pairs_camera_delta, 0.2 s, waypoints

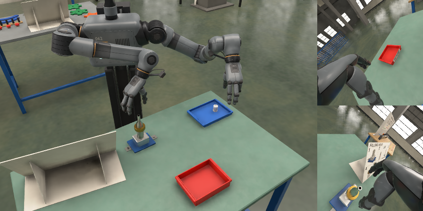R -101 3 1166, 3 79 61, -73 44 -53, 80, tips 17 -2 123, 28 95 124, 6 95 125, -13 40 67. L 310 -53 1145, 4 79 61, -6 -61 79, 96, tips 17 13 122, 29 -106 123, 6 -107 125, -13 -40 67. Base. Camera 960, -3 -78 -62

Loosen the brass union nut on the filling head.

R: position x=+7 y=+36 z=+24 rotation rx=+0.1 ry=-0.5 rz=-0.1 grip=-15 thumb thumb_x=+0 thumb_y=+5 thumb_z=+0 index index_x=+0 index_y=-6 index_z=+0 middle middle_x=+0 middle_y=-5 middle_z=+0 ring ring_x=+0 ring_y=+0 ring_z=-1 | L: position x=+0 y=+0 z=+0 rotation rx=+0.4 ry=-0.6 rz=+0.4 thumb thumb_x=+0 thumb_y=+0 thumb_z=+0 ring ring_x=+0 ring_y=+0 ring_z=+0 | base forward=+0 left=+0 turn_left=+0.0
